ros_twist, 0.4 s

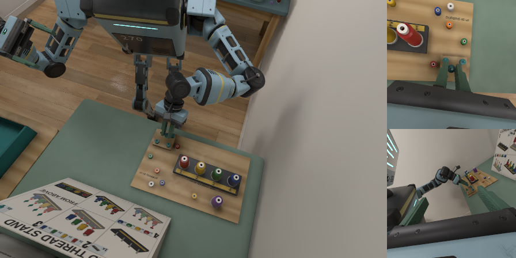R 381 -245 315, 26 96 -11, 89 -28 -36, 110. L 526 162 87, 43 -17 -89, -36 -93 0, 16. Base. Camera 860 259 778, -47 1 -88, -9 99 6

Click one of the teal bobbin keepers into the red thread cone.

right_twist: {linear: {x: 0.000, y: 0.000, z: 0.000}, angular: {x: 0.00, y: 0.00, z: 0.00}}
right_gripper: {position: 0.110}
left_twist: {linear: {x: 0.157, y: 0.137, z: 0.081}, angular: {x: 0.01, y: -0.01, z: 0.07}}
left_gripper: {position: 0.000}
cmd_vel: {linear: {x: 0.000, y: 0.000}, angular: {z: 0.000}}
